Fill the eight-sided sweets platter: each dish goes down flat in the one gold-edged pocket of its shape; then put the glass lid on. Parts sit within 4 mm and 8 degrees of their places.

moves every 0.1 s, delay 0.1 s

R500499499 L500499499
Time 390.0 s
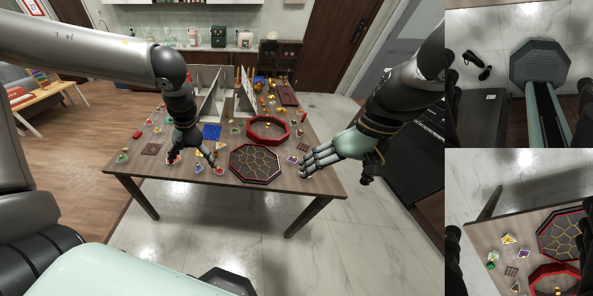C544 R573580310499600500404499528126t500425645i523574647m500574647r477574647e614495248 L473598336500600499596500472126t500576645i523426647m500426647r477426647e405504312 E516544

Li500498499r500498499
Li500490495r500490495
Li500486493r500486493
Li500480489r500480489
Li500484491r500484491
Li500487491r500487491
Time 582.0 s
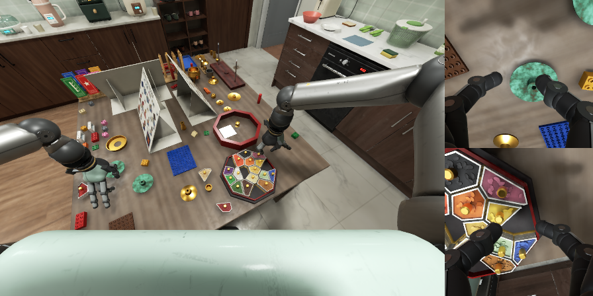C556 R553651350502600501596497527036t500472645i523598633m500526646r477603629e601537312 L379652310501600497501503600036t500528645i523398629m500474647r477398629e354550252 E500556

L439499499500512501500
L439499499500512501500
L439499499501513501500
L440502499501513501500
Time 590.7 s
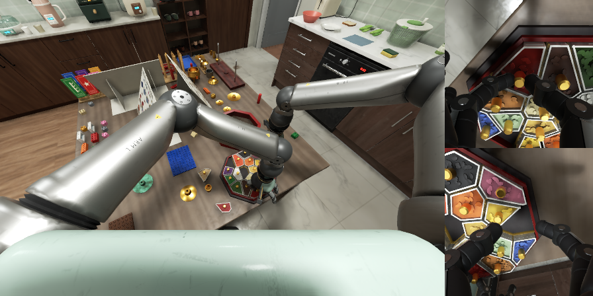C556 R553651350502600501596498527036t500472645i523598633m500526646r477603629e600537311 L539665305502600498408503539009t500515645i523422645m500488647r477420645e472559317 E500556

hold
hold
L499500499t500494498m500509496
Lt500499500m500501500
Lt500501500m500499500
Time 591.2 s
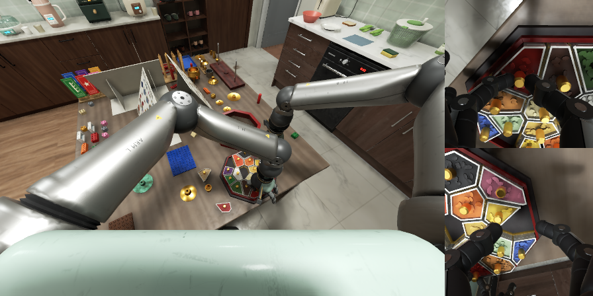C556 R553651350502600501596498527036t500472645i523598633m500526646r477603629e600537311 L538666305502600498408503539009t500515645i523422645m500488647r477420645e472560317 E500556

hold
Lt500501500m500500499
L499497499t500501500m500499500
L499488499t500505500i500498499m500495500r500499499
L497478499500501500500t500510500i500488493m500490500r500488493
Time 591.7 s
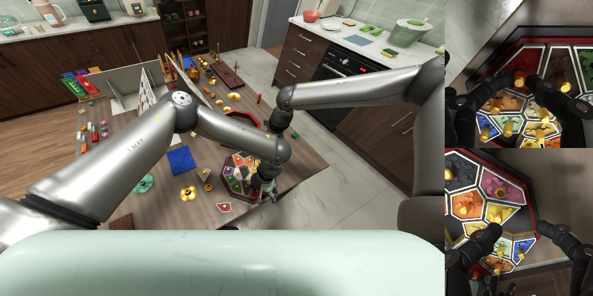C556 R553651350502600501596498527036t500472645i523598633m500526646r477603629e600537311 L539665305502600498408503539013t500517645i523422645m500486647r477420645e472560317 E500556

L485469501500504500500t500512500i500483491m500488500r500484490
L470466505500507500500t500508500i500484490m500491500r500484490
L454477508499510501500i500487490r500487491
R497499498500501500500 L442492510498513501500i500495496r500491493e450484512
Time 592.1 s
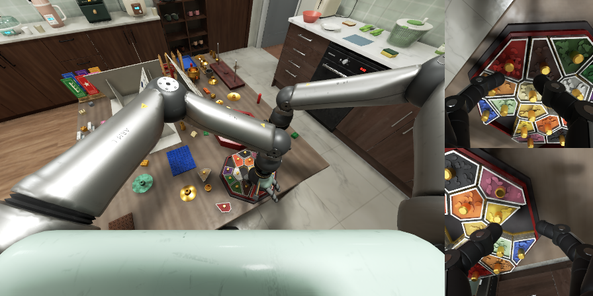C556 R553651350502600501596498527036t500472645i523598633m500526646r477603629e599537312 L532654306502600498410503544033t500526645i523406636m500475647r477407637e465552320 E500556

R492499492500508500500 L437499510498515501500
R486499483500518500500 L436499511499515501500
R478499473500529500500 L437499511499515501500i500496496
R470499465501537500500 L436500510499515502500i500496496r500499499
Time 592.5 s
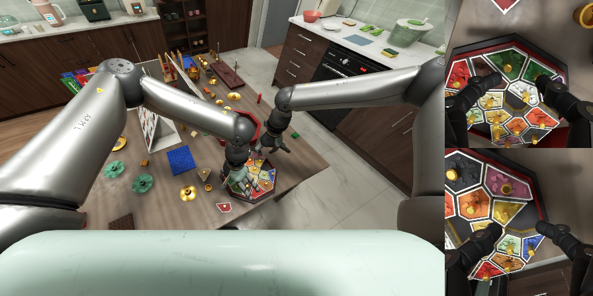C556 R550651347502600500599498514036t500472645i523598633m500526646r477603629e600538311 L507651310501600496421503562036t500528645i523402633m500474647r477398630e442546324 E500556

R467500461500541499500 L436500510499515502500e449489493
R467499463500541500500 L437499511499515502500e450486490
R467500462500542500500 L436499511499515502500e449488486
R467500462500543500500e481511509 L436500511499515502500e451490483
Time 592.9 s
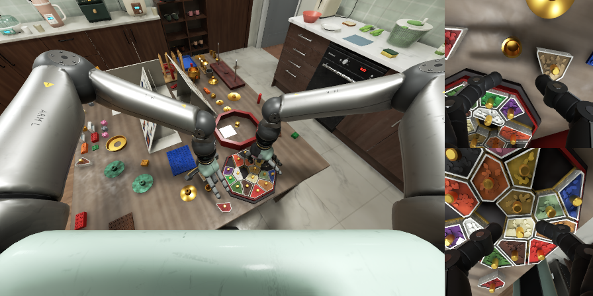C556 R537651332502600499590497457036t500472645i523598633m500526646r477603629e597543314 L480652316498600495438502578036t500528645i523402633m500474647r477398629e419541321 E500556

R468500462500542500500e478511510 L437500511499515502500e454491480
R468499462500542500500 L438499511499515501500e453498476
R468500462500542500500 L438499510499515502500e452505473
R468500462500542501500e467503510 L437499510500515502500e457503471
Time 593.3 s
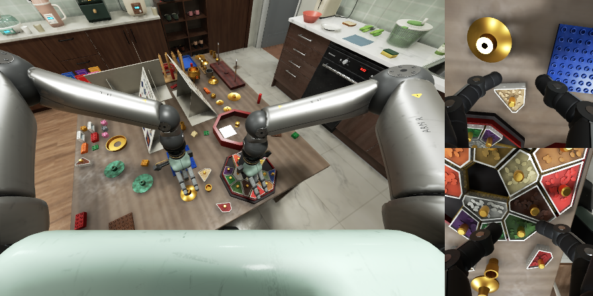C556 R523651315502600498548497412036t500472645i523598633m500526646r477603629e587547318 L452651321495600494457503590036t500528645i523402633m500474647r477397629e397537312 E500556

R468500462500542501500e463501510 L438499511500515502500e459505469
R469500462500542500500e461506508 L438499511500515502500e463507468
R470504463500541500500e457505507 L438500510500515502500e469504469
R472509466500539501500e458507505 L438499511500516502500e473501470
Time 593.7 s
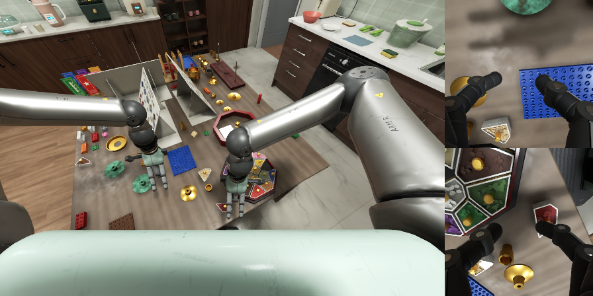C556 R509651299500600498488498401036t500472645i523598633m500526646r477603629e572550323 L425652326491600495478503597036t500528645i523402633m500474647r477397629e378540298 E500556

R482517478500525501500 L439499510500516502500e476507470
R495523490500511500500 L439499510501515503500
R501516497 L439498510501515503500
L439498511500516502500e485508476
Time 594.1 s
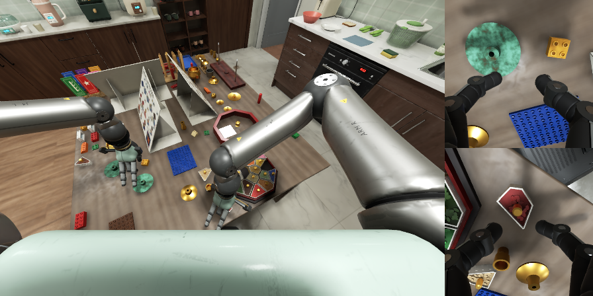C556 R501658290499600498451498413036t500472645i523598633m500526646r477603629e560555324 L398651331488599497500503600036t500528645i523402633m500474647r477397629e368541284 E500556

L439499510500516502500
L438499509501515502500
L438499510501515502500e492508485
L439498510501515502500e495507490
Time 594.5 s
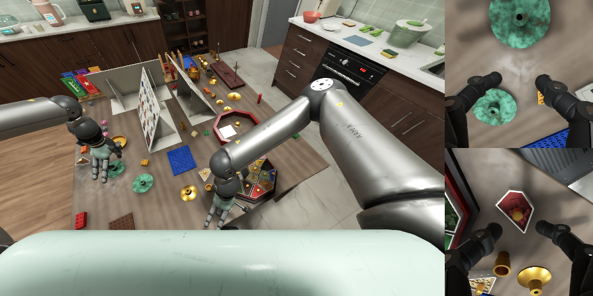C556 R501660290499600498451498413036t500472645i523598633m500526646r477603629e559557324 L370651336486599500523503597036t500528645i523402633m500474647r477397629e361545274 E500556

L439499510501515503500e498506497
L440498511502515503500e501506502
L439499511502516502500
R501500499 L440499510501516502500
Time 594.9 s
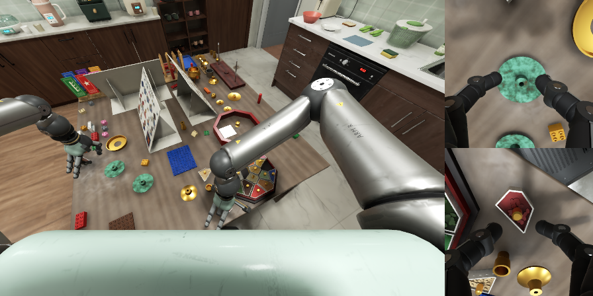C556 R501660290499600498451498413036t500472645i523598633m500526646r477603629e559557324 L343651341484599505544503590036t500528645i523402633m500474647r477397629e360547271 E500556

L441502510501515502500
L446506510501513502500
L464514506501509502500
L485522503501505501500
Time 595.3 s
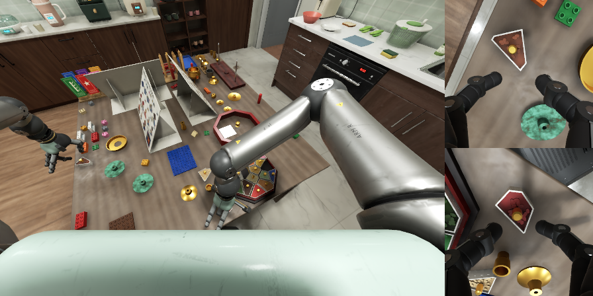C556 R501660290499600498451498413036t500472645i523598633m500526646r477603629e560557324 L317653346484598509562503578036t500528645i523402633m500474647r477397629e365551280 E500556

L497517500501502501500
hold
hold
hold
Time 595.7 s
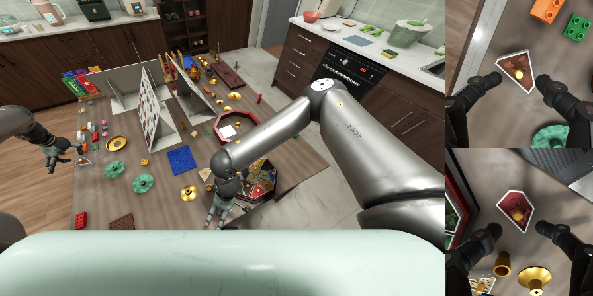C556 R501660289499600498451498413036t500472645i523598633m500526646r477603629e560557323 L313660347484598511566503575036t500528645i523402633m500474647r477397629e368557284 E500556

L502499499
hold
hold
R502500499
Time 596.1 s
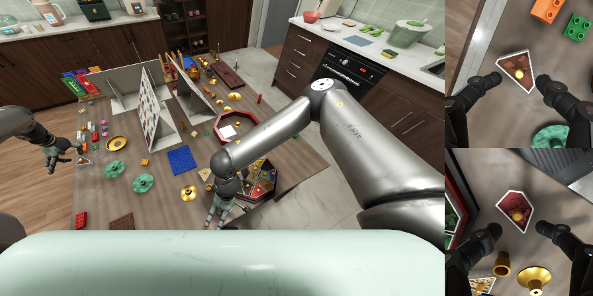C556 R501660290499600498451498413036t500472645i523598633m500526646r477603629e560557323 L313660347484598511566503575036t500528645i523402633m500474647r477397629e368557284 E500556

hold
hold
hold
L503506497t500496500m500504500
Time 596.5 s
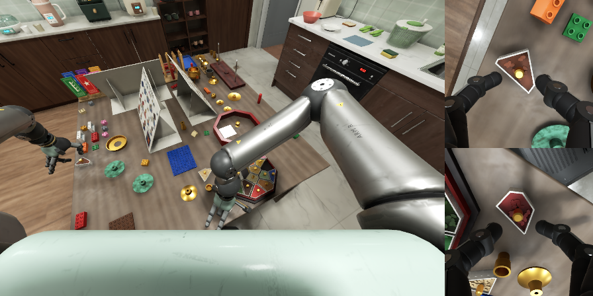C556 R501660290499600498451498413036t500472645i523598633m500526646r477603629e560557324 L313660347484598511566503575036t500528645i523402633m500474647r477397629e368557284 E500556

L504514496t500494500m500506500
L503516497
L502513499t500494500m500506500
L501509499t500494500m500506500
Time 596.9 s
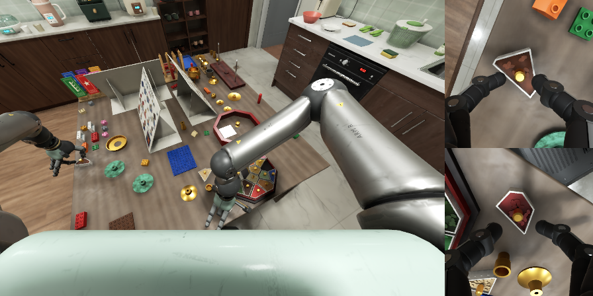C556 R501660290499600498451498413036t500472645i523598633m500526646r477603629e560557324 L313666346484598511566503575027t500523645i523402633m500479647r477397629e369560285 E500556

L502505498t500494500m500506500
Lt500494500m500506500
Lt500494500m500506500
Lt500495500m500506500
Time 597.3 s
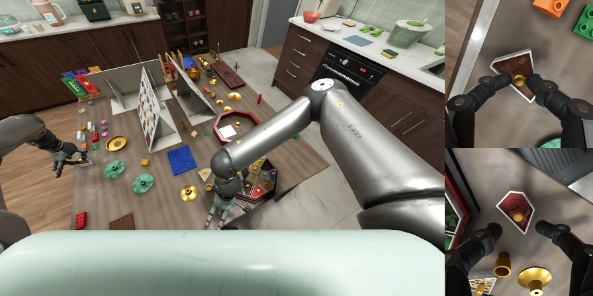C556 R501660290499600498451498413036t500472645i523598633m500526646r477603629e560557323 L313668346484598511566503575014t500517645i523402633m500485647r477397629e370562286 E500556

L501498499t500499500m500503500
Lt500496498i500496497m500508497r500501501
Lt500491496i500499499m500514493r500505504
Lt500488494i500503503m500519490r500506505
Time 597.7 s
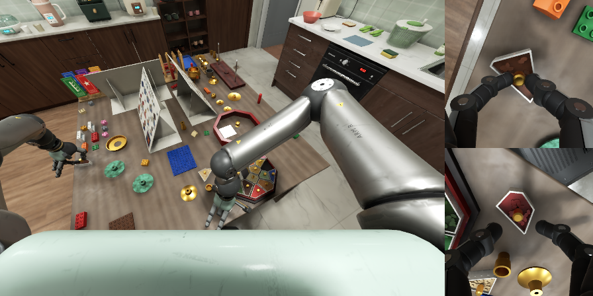C556 R501660290499600498451498413036t500472645i523598633m500526646r477603629e560557323 L313668346484598511566503575010t500515645i523401632m500487647r477398629e370562286 E500556

L501496498i500507505m500518492r500506505
L501485498t500488495i500506505m500518492r500506505
L502470498i500507505r500506505
L504452498i500507504r500507505
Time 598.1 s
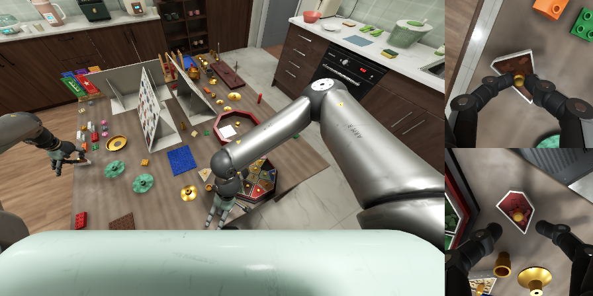C556 R501660289499600498451498413036t500472645i523598633m500526646r477603629e560557323 L313665346484598511566503575008t500514644i523406636m500488647r477405635e369561285 E500556

L509443498500498500500i500506504r500507505
L531457498500492500500i500506504r500504503
L553477498500487500500i500507504r500504502
L564491498499485500500i500505503r500501501
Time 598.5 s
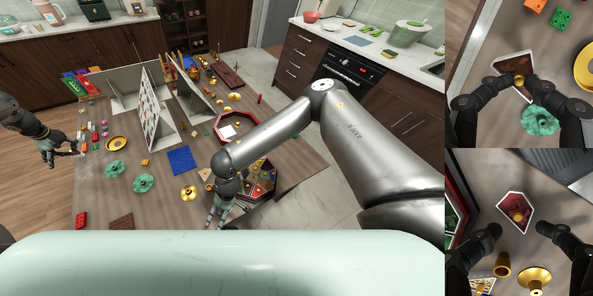C556 R501660290499600498451498413036t500472645i523598633m500526646r477603629e560557324 L322646346482598510560502580008t500514644i523413641m500488647r477411640e363548276 E500556

L567497499499484500500e501495501
L568500499500484500500i500502501r500502501e504496508
L568499499500484499500i500501500r500501500
L566499498499484499500
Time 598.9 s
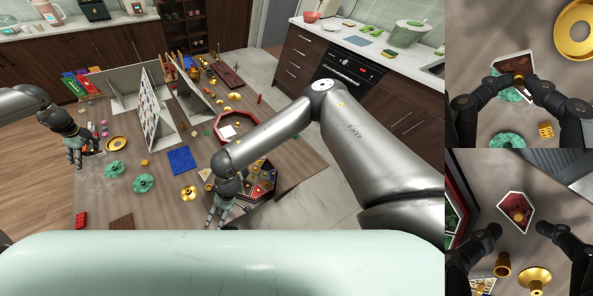C556 R501660290499600498451498413036t500472645i523598633m500526646r477603629e560557323 L350645346480598506539502592008t500514644i523418644m500488647r477413641e361545273 E500556

L566499499499484499500i500501500r500502501
L567499499500483499500i500503501r500504502
L567499499500483499500e519496530
L567499499500484500500e525491536
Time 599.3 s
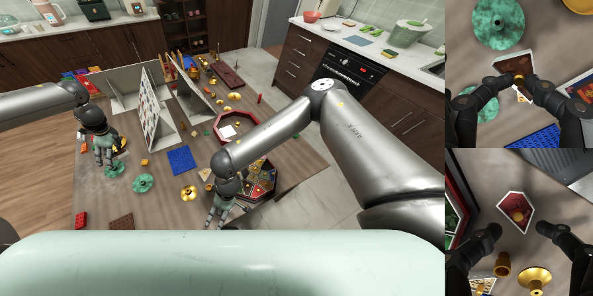C556 R501660290499600498451498413036t500472645i523598633m500526646r477603629e560557323 L379645345480598501516502599008t500514644i523420644m500488647r477416643e366545282 E500556

L566498499500484500500i500502501r500504502e529488537
L567499499500483499500e534488538
L566499498499483499500e538488537
L566498499499484500500e542489536
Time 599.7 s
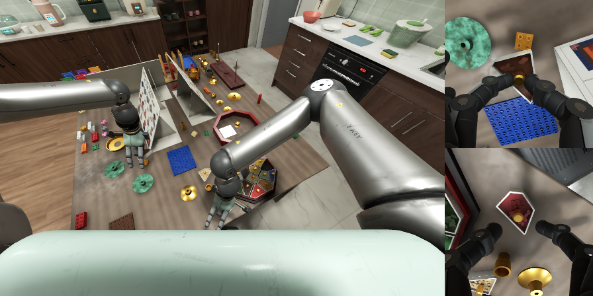C556 R501660289499600498451498413036t500472645i523598633m500526646r477603629e559557323 L407645345480598496491502600008t500514644i523422645m500488647r477420644e378541297 E500556

L566499499500484500500e546490534
L566499499500484500500e546494530
L566498499500484500500e549494527
L566499498500483500500e550499524
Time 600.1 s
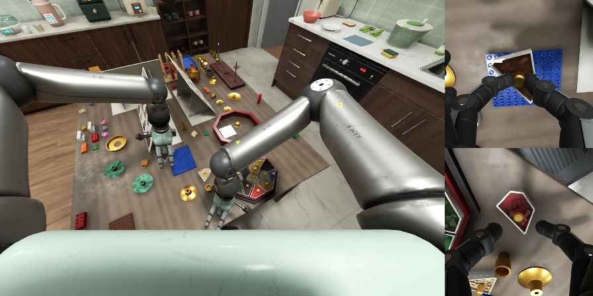C556 R501660289499600498451498413036t500472645i523598633m500526646r477603629e559557323 L436645345481598491468503595008t500514644i523422645m500488647r477420645e397537311 E500556

L566498499500483499500e552497520
L567499498500484499500e553501517
L565498499500484500500e552508514
L566499498500484500500e554505510
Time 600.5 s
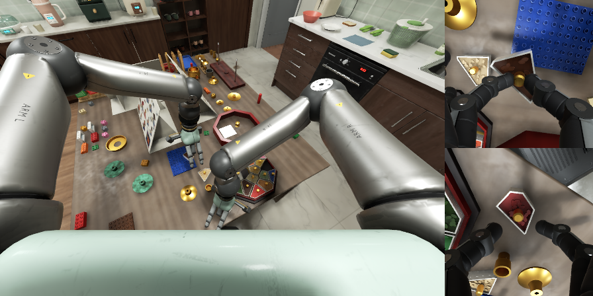C556 R501660289499600498451498413036t500472645i523598633m500526646r477603629e559557323 L464645344484598487446503584008t500514644i523422645m500488647r477420645e419536320 E500556

L566500498500484499500e555503506
L566498499501484499500e553509503
L564500499501484500500e553514500
L559509498500485500500e553519497
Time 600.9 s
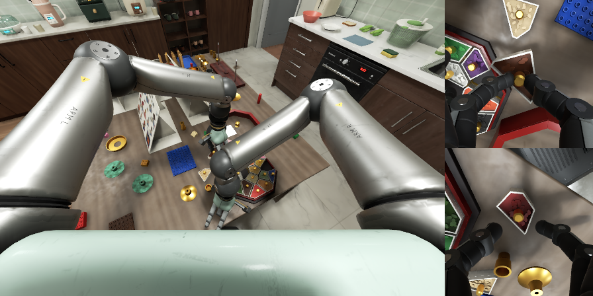C556 R501660289499600498451498413036t500472645i523598633m500526646r477603629e558557323 L493645344488598484427502569008t500514644i523422645m500488647r477420645e442539323 E500556

L551519498500488499500
L529526499500493499500
L509528499
L499518499
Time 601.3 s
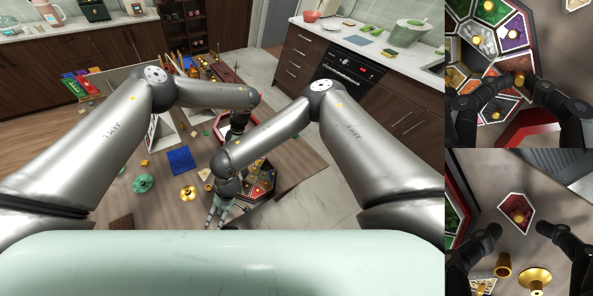C556 R500660289499600498451498413036t500472645i523598633m500526646r477603629e558557323 L510655344490598481418503557008t500514644i523422645m500488647r477420645e461548321 E500556

L498506499
L499499499501500500500
hold
hold
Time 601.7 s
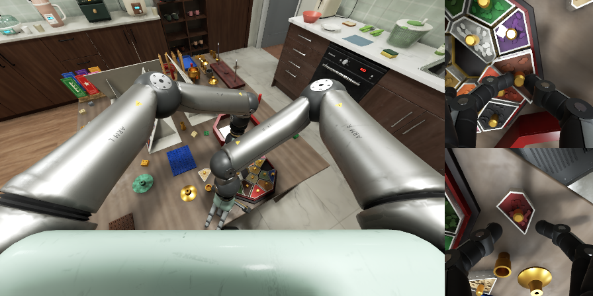C556 R501660289499600498451498413036t500472645i523598633m500526646r477603629e558557323 L510658344491598482418502557008t500514644i523422645m500488647r477420645e462551321 E500556

L499503500499499501500
L499507501499498502500
L500510500
L500511500
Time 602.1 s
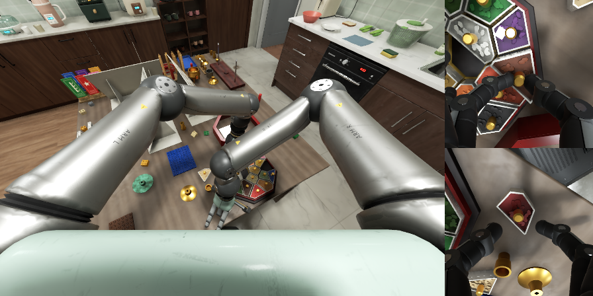C556 R501660289499600498451498413036t500472645i523598633m500526646r477603629e558557323 L510660344489598481417501555008t500514644i523422645m500488647r477420645e464553320 E500556

L500511499
L499510498
L498507499
L499504499
